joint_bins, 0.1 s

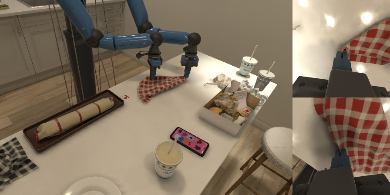R joints -42 24 77 -1 -99 -16, 459 123 957, 4 1 -100, 85 -52 3, 3. L joints 10 24 77 1 -98 -59, 584 300 958, 5 0 -100, -75 -66 -4, 2. Torso joints 809. Base. Camera 1044 -637 1560, -49 61 -63, 73 68 9

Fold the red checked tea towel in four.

129 128 135 126 124 121 10 128 127 137 129 125 121 9 128 128 128 128
